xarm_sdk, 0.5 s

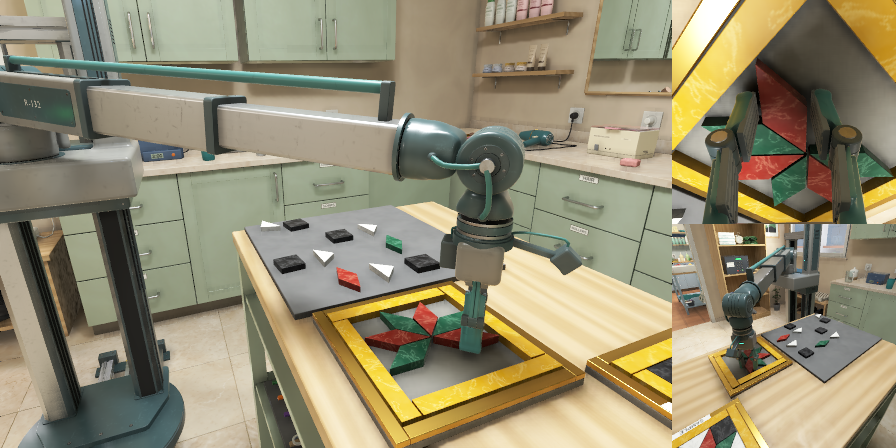R 737 645 32, 0 0 -100, 71 -70 0, 39. Base. Camera 1094 316 346, -88 34 -33, 37 93 -3
arm.set_servo_cartesian([737.1, 644.5, 32.2, -180.0, 0.2, 45.3])
arm.set_gripper_position(344)
base.move(0.0, 0.0, 0.0)

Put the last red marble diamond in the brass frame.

arm.set_servo_cartesian([709.7, 634.1, 69.7, -180.0, 0.2, 43.0])
arm.set_gripper_position(441)
base.move(0.3, 0.0, 0.0)
